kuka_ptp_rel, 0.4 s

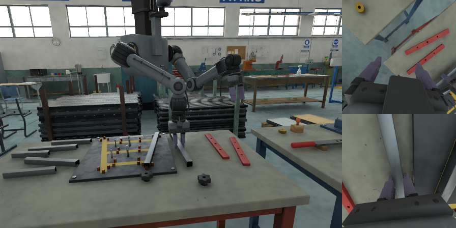R joints 88 36 -119 76 -59 5 -12, 544 -296 17, 1 0 -100, -59 -81 0, 25. L joints 44 -11 -10 75 -2 -106 16, 657 77 208, 23 -7 -97, -1 -100 7, 94. Torso joints 491. Base. Camera 1127 -973 409, -66 71 -25, 73 68 -2

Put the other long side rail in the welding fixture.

R: PTP_REL {A1 8.27, A2 9.57, A3 0.85, A4 12.49, A5 -6.34, A6 -0.21, A7 0.79}
R: GRIP(0.0)
L: PTP_REL {A1 -0.31, A2 0.02, A3 -0.07, A4 0.27, A5 0.00, A6 -0.03, A7 0.03}
SET_torso({t1 0.8})
